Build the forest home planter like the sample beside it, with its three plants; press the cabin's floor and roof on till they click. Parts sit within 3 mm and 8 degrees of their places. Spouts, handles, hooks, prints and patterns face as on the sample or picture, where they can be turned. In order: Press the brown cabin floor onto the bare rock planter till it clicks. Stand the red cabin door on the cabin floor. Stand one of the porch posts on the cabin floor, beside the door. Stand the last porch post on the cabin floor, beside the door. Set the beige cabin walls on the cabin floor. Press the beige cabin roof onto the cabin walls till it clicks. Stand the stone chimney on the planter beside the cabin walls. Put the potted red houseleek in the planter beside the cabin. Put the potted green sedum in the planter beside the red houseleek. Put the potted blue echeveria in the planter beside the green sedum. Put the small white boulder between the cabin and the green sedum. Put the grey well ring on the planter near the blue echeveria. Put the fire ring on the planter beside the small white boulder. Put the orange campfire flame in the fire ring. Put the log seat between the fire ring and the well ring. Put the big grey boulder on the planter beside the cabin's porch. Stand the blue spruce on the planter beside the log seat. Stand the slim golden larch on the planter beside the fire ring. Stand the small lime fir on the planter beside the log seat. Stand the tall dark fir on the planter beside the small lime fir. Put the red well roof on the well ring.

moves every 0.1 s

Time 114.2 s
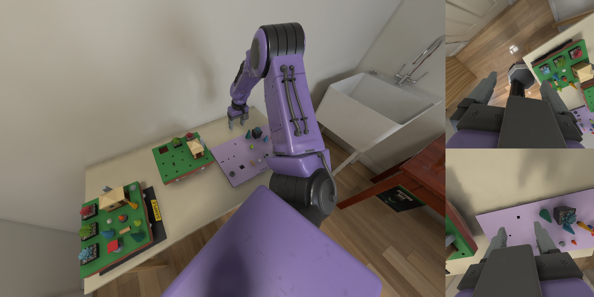C552 R522645400499600500590501544060e528531339 L368596226500600500526500596094e394564150 E455553

R565513518
R563514517500501499500
R559514516500502500500
R550514513
R539512511
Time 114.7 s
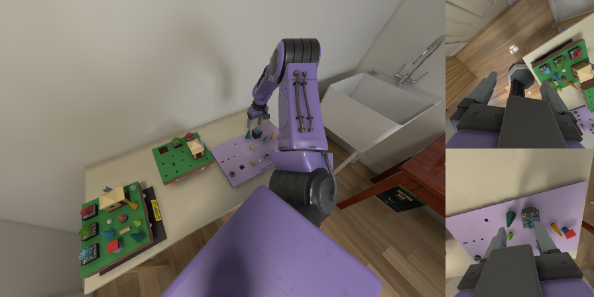C552 R547652406499600499591501542060e541539345 L368597226500600500526500596094e394564150 E455553

R526510507
R515507504
R507504502
hold
hold
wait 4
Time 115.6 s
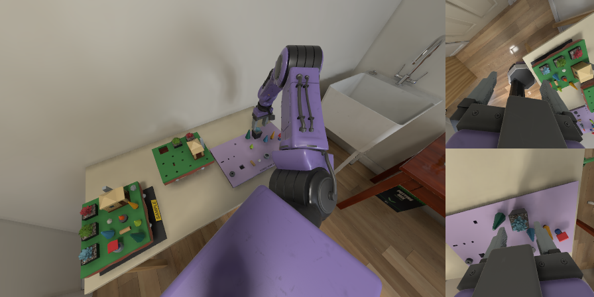C552 R553654408500600500591500542060e546543346 L368597226500600500526500596094e394564150 E455553

R500506499
R500512499
R500523499
R499528500
R500527501
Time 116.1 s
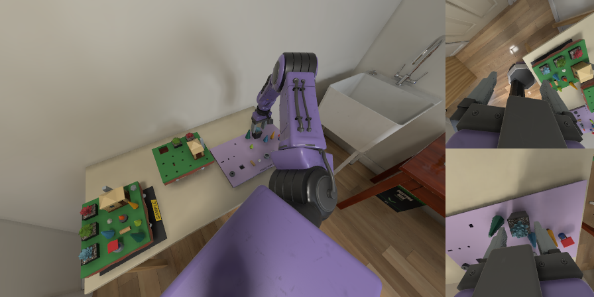C552 R552662408500600499591501542060e546547348 L368597226500600500526500596094e394564150 E455553

R500520500501499500500
R500510500
hold
hold
R500500500
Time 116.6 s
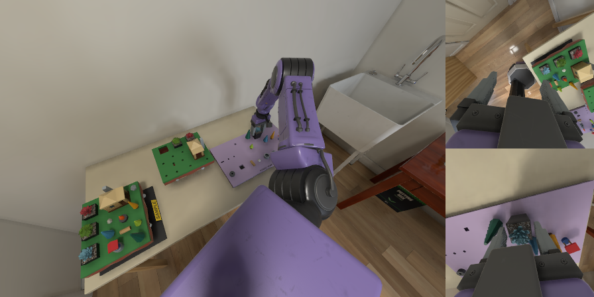C552 R552666408500600500590500543060e546550350 L368597226500600500526500596094e394564150 E455553

R500500500500500500497
R500500500500500500496
R500500500
R500500500500500500497
hold
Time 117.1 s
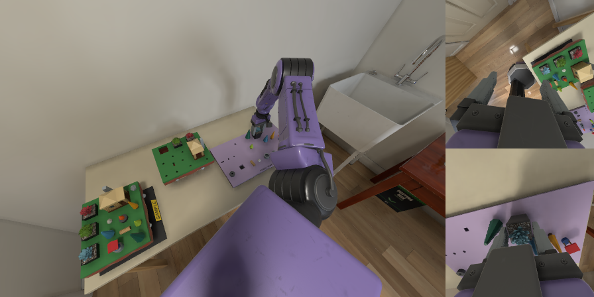C552 R552666408500600500590500543053e546550349 L368597226500600500526500596094e394564150 E455553

R500500500500500500497
hold
R500500500500500500497
hold
R500500500500500500497
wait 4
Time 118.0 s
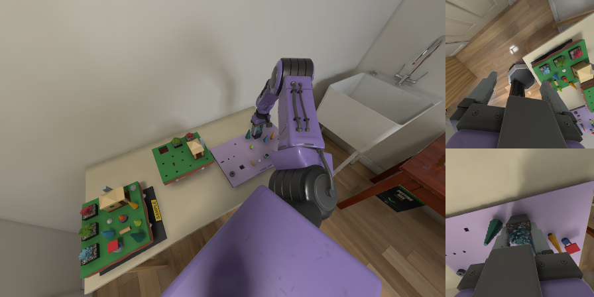C552 R552666408500600500590500543045e546551349 L368597226500600500526500596094e394564150 E455553

R500493500
R500485500
R500469500
R500456500
R499448499
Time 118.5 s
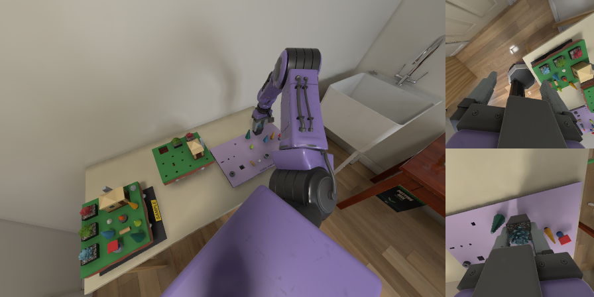C552 R552655408500600501590500543045e546544347 L368597226500600500526500596094e394564149 E455553

R495447498
R482453494
R466460490
R451468485
R444474482
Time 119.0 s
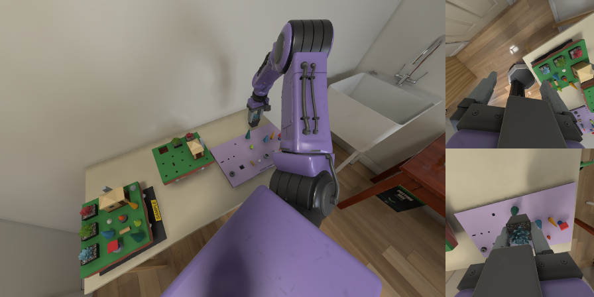C552 R540636404500600501590500543045e540530339 L368596226500600500526500596094e394564150 E455553

R440479481499499499500
R439483481
R438486481499498500500
R438489480
R438490480
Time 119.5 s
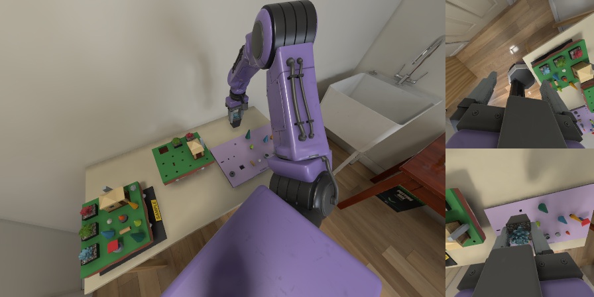C552 R514630396501600500589499545045e526523332 L368597226500600500526500596094e394564150 E455553

R437491480500499501500
R437492481
R437494481
R438495481500499500500
R437496481
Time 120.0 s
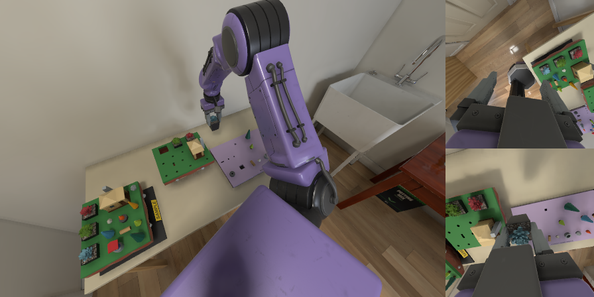C552 R486627388500600500589499546045e512522325 L368597226500600500526500596094e394564150 E455553

R437498480500498500500
R437499480e468511487
R437501480e468514488
R437502480e469517489
R437504480500499501500e471520491
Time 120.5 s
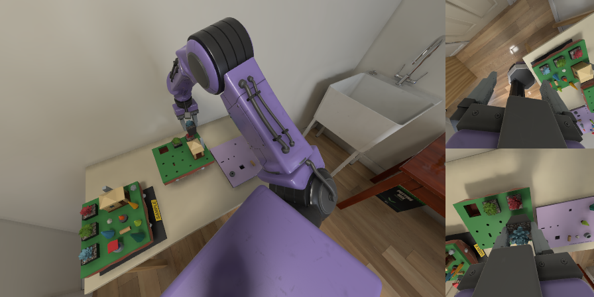C552 R458627379501600500588499547045e498527320 L368596226500600500526500596094e394564150 E455553

R437506481
R438509481500498501500
R439512481
R442517482
R448521484
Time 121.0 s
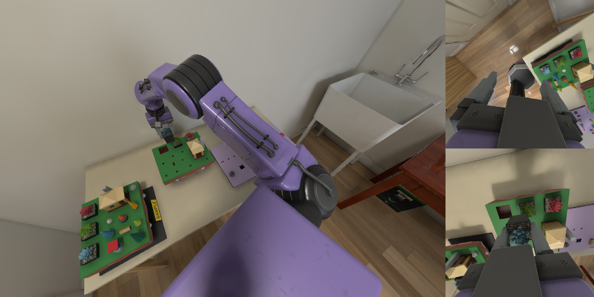C552 R432632371500600500587500549045e486539317 L368596226500600500526500596094e394564150 E455553

R460524488
R473524492
R486520496
R494514499
R499507500
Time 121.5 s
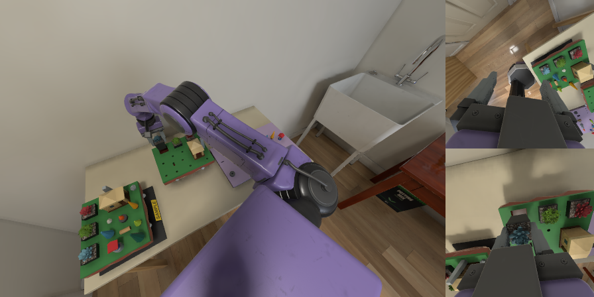C552 R422640368500600500587500549045e481551318 L368596226500600500526500596094e394564150 E455553

R500503500500500500500
hold
hold
hold
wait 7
R501507501
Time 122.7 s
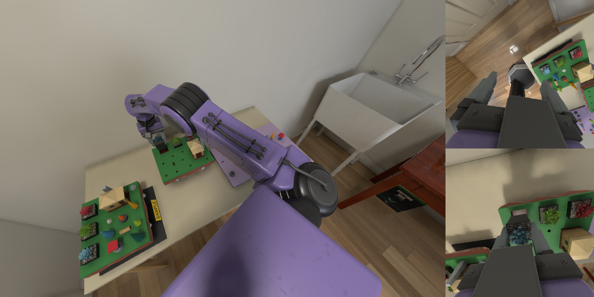C552 R422641368500600500587500549045e480552318 L368596226500600500526500596094e394564150 E455553

R501514501500499500500
R501522501
R500525501
R500526501
R500525500
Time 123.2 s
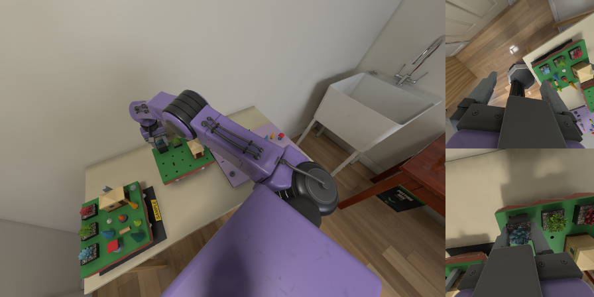C552 R422649369500600500587500549045e480558320 L368596226500600500526500596094e394564150 E455553

R501521500
R501515500
R500508500
hold
hold
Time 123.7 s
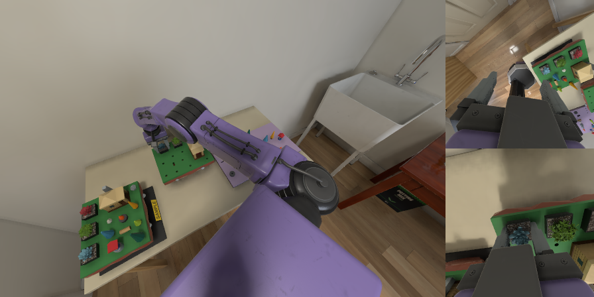C552 R422655369500600500587500549045e479562321 L368596226500600500526500596094e394564150 E455553

R500502500500499500500
hold
hold
R501502500500500500511
hold
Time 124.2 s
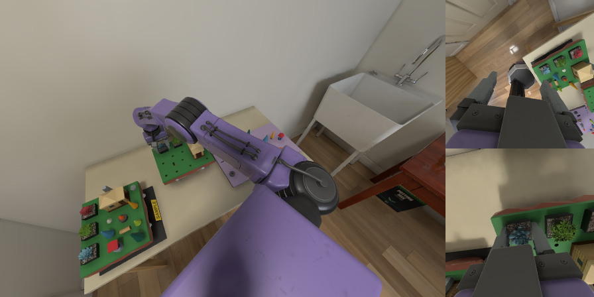C552 R422655369500600500587500550057e479562321 L368596226500600500526500596094e394564150 E455553

R500501500
hold
hold
hold
hold
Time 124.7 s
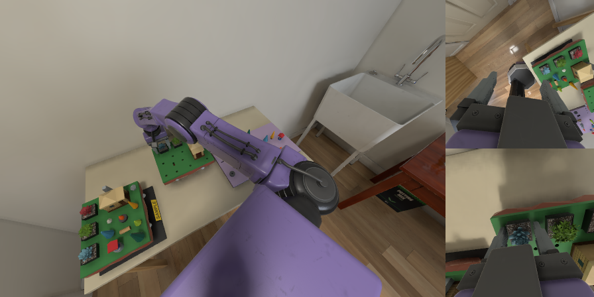C552 R422656369500600500587500550056e479562320 L368596226500600500526500596094e394564150 E455553

R500493500
R500485500
R500470500
R503461500
R513456499
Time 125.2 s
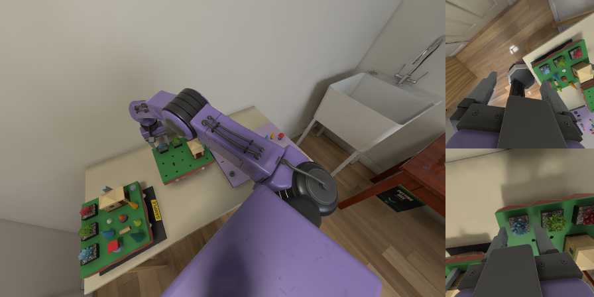C552 R422646369500600501587500550056e480556319 L368596226500600500526500596094e394564150 E455553

R527461499500501500500
R544469498500504500500
R556478498500507500500e520449487
R564485498499509499500e522454488
R567491498499510499500
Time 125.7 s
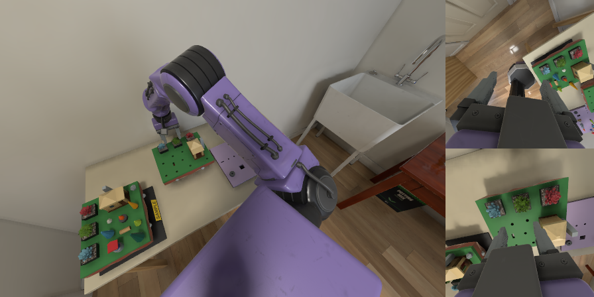C552 R443634368500600501590500543056e487535315 L368596226500600500526500596094e394564150 E455553

R568495498499510499500
R569499498500510499500
R569501497500510500500
R569503497500510500494
R568504497499510500500
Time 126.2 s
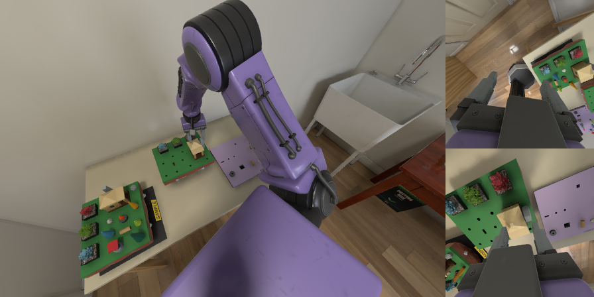C552 R472634367499600501596501529050e499521313 L368596226500600500526500596094e394564150 E455553

R568506498499510499494
R567508498500510499500
R566510497500510499496
R566511497500510499500
R566513497500510499495
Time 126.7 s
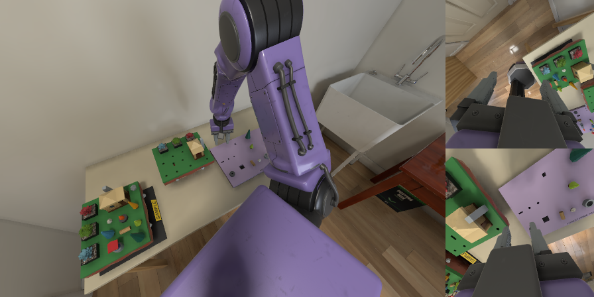C552 R501638365500600500599500514037e512515316 L368596226500600500526500596094e394564150 E455553

R566515498500510499500
R565517498500509500496
R564520498500509500500
R563523498500509500500
R561527498500509499500
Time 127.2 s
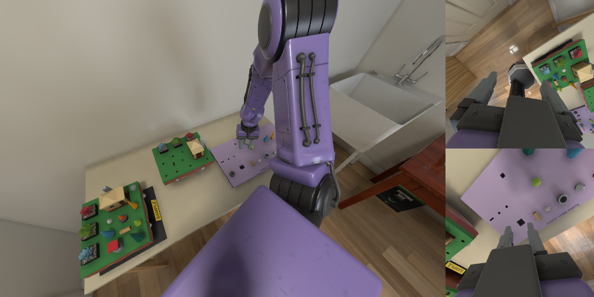C552 R529646364499600500600501500033e527516325 L368596226500600500526500596094e394564150 E455553

R558531498500508499500
R552537498
R545540498
R533539499
R521533499
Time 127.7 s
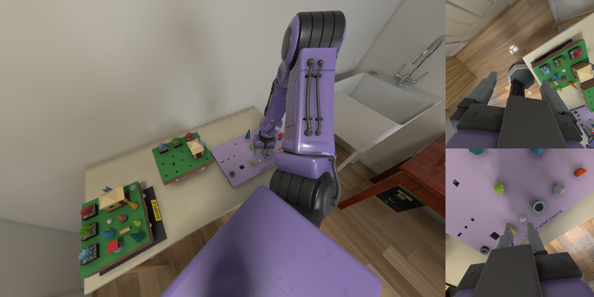C552 R549662363500600500600500494033e542526337 L368596226500600500526500596094e394564150 E455553

R510524500
R503516500
R500508500
hold
hold
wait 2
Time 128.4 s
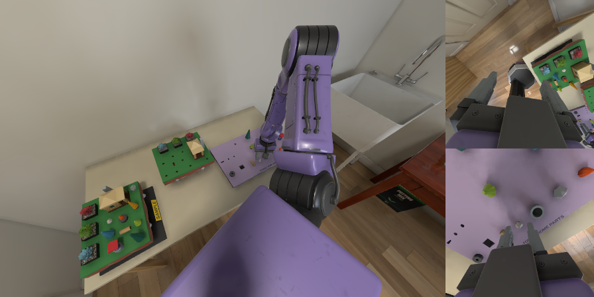C552 R551668363500600500600500494033e545532341 L368596226500600500526500596094e394564150 E455553

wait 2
R500503500
R499507499500501500500
R499513499
R499516499
R499515500
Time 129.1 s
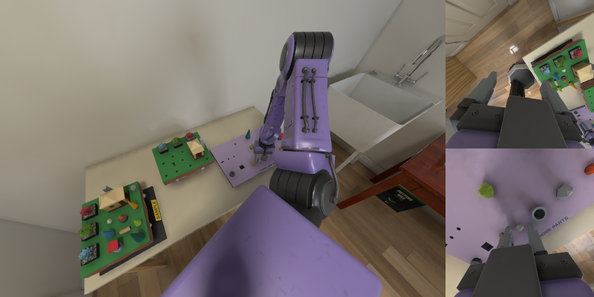C552 R551672363500600500600500493033e545535343 L368596226500600500526500596094e394564150 E455553

R500511500
R500506500
hold
hold
hold
R500500500500500500467
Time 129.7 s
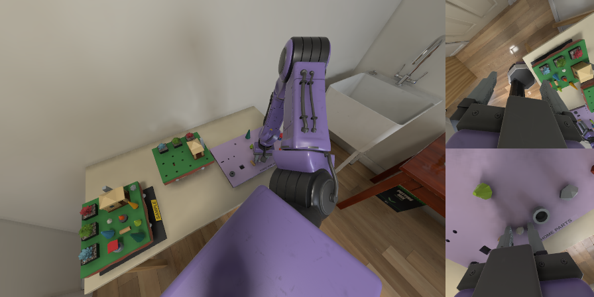C552 R551675363500600500600500494033e546538344 L368596226500600500526500596094e394564150 E455553

hold
hold
hold
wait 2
R500495500
R500490500
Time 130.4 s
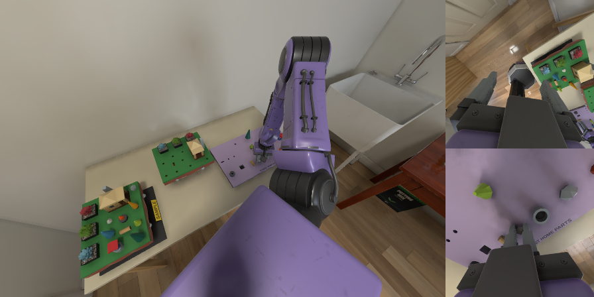C552 R551674363500600500600500493016e546538344 L368596226500600500526500596094e394564150 E455553

R499485500
R495483500
R485479499
R473475501
R459470500
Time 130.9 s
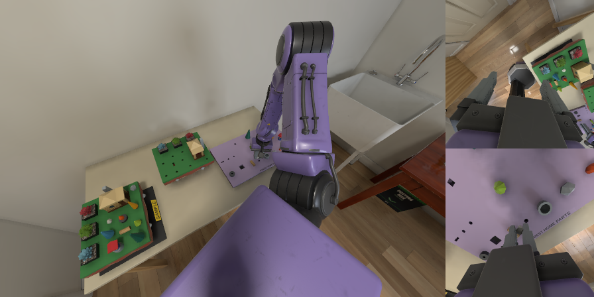C552 R544665363500600500600500493016e541531340 L368596226500600500526500596094e394564150 E455553

R449466501
R443464500
R441464501
R441466500
R440467501e458485466
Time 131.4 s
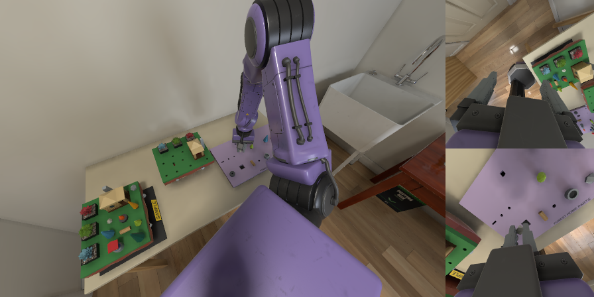C552 R523651364501600500600500493016e522520328 L368596226500600500526500596094e394564150 E455553

R440469501
R438470501
R437472501
R437473501
R437475502
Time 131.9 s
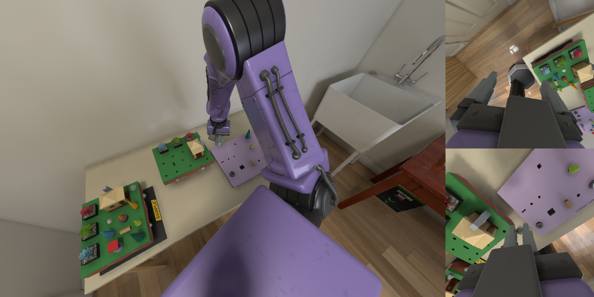C552 R493637364501600500600499493016e506517314 L368597226500600500526500596094e394564150 E455553

R436478501
R435482501
R433486501
R433494501
R434503501e478523505
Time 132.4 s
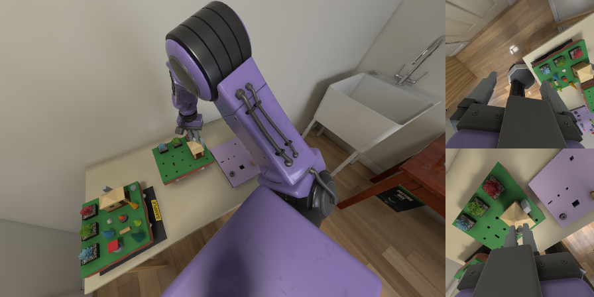C552 R467631365501600500600499493016e495521307 L368597226500600500526500596094e394564150 E455553

R442519501e478529512
R452532502
R469538502
R482536501
R494527501
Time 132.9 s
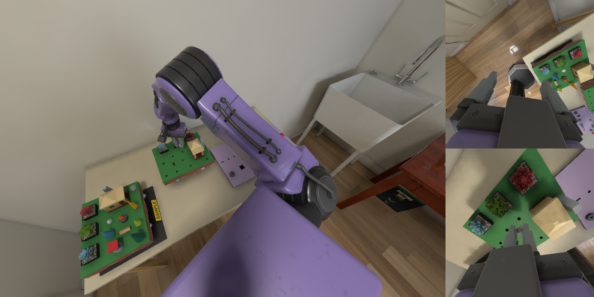C552 R448644365500600500600500493016e486534312 L368597226500600500526500596094e395564149 E455553

R499518500
R501509500
hold
hold
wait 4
R500505500
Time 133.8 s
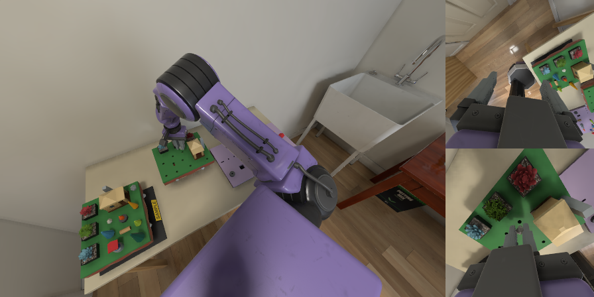C552 R447647365500600500600500493016e485537314 L368596226500600500526500596094e394564150 E455553

R500510500
R500516500
R500518501
R500518501
R500515500
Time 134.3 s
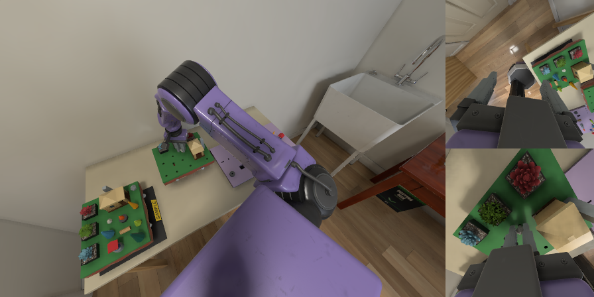C552 R447653365500600500600500493016e484541315 L368596226500600500526500596094e394564150 E455553

R500512500
R500511500
R500508500
hold
hold
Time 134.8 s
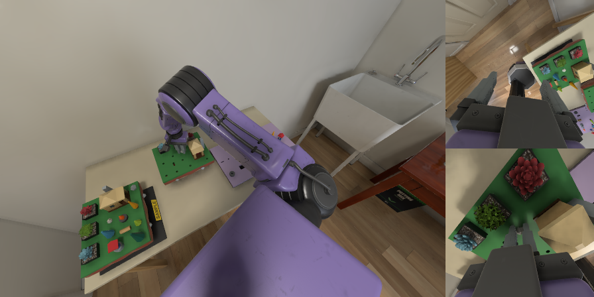C552 R447656366500600501600500494016e483543317 L368597226500600500526500596094e394564150 E455553

hold
R500502500
R500500500499500500513
hold
R500499501
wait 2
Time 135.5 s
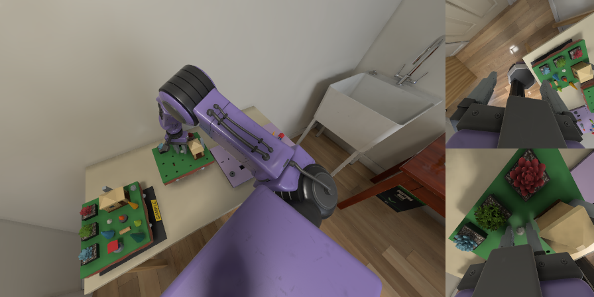C552 R447656365500600500600500494029e483543316 L368596226500600500526500596094e394564150 E455553

hold
hold
hold
R501494500
R501485499
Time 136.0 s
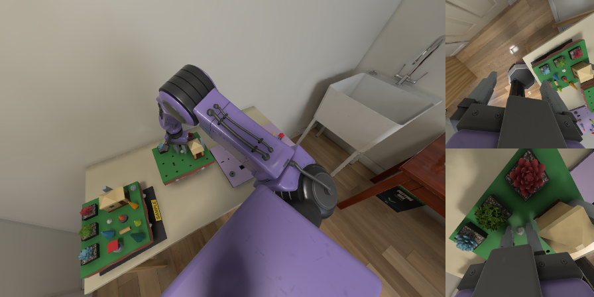C552 R447656365500600500600500494029e484543316 L368596226500600500526500596094e394564150 E455553

R500469499
R501458500
R507454500
R517458501
R534468501500497499500
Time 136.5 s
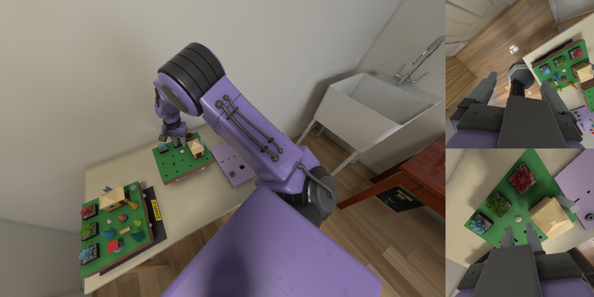C552 R449639365499600500600501494029e488532312 L368597226500600500526500596094e395564150 E455553

R550477503500494499500
R561488503500491499500
R566495503500490500500
R567501502499489500500
R567504502499489500500e532483509
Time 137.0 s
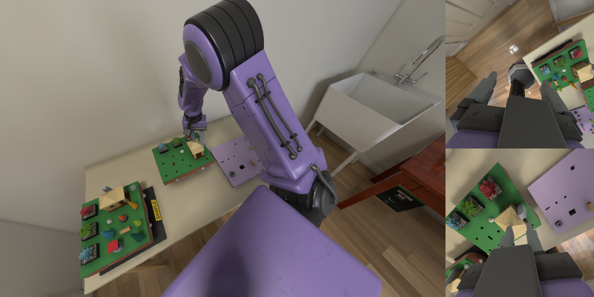C552 R471633366500600501600500504029e501519313 L368596226500600500526500596094e394564150 E455553

R566506502500489499500e531487511
R566508502500490499504e531490512
R565510502500490499500
R565512502500490500503
R565514503500489500500
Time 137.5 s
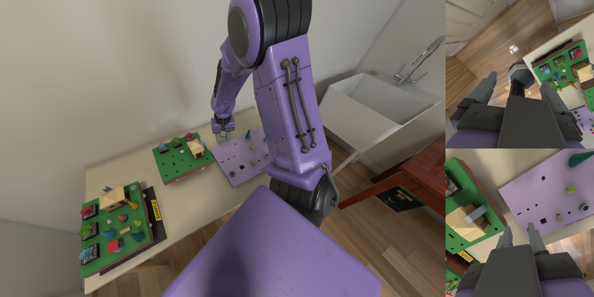C552 R503637367500600500598500522035e516515319 L368597226500600500526500596094e394564150 E455553

R565515503500489499503
R565517503500490499500
R563519503500490499503
R563521502500490499500
R562523502500490499500
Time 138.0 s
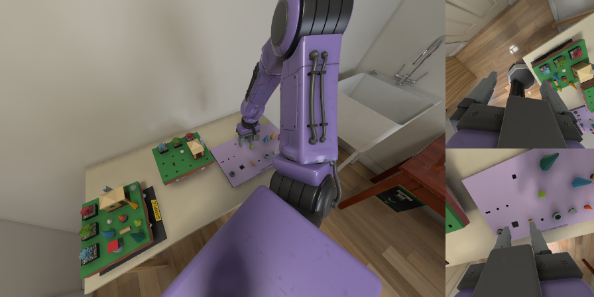C552 R531645368500600499593501537041e534517327 L368597226500600500526500596094e394564150 E455553

R561526503501491499500
R559529503501491500500
R555533502
R549535502500496499503
R537534502
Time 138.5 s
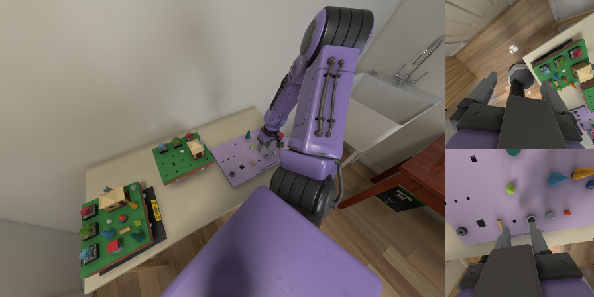C552 R555658368499600500588501548043e552526335 L368597226500600500526500596094e394564150 E455553

R524530502
R512522501
R505514500
R501507500
R500503500
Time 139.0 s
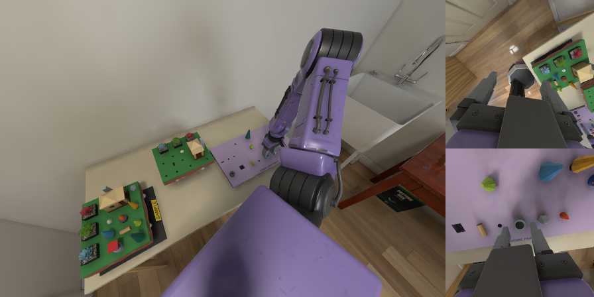C552 R562667369500600500588500548044e557534339 L368597226500600500526500596094e394564150 E455553

hold
hold
hold
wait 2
R500506500
R500513500
